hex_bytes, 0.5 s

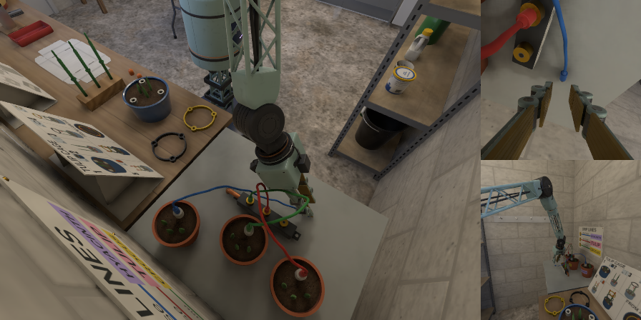R 193 658 244, 47 85 -23, 32 8 94, 32. Camera 734, -1 86 52, 100 1 0

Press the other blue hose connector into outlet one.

81F7EE8747917698F2D0D
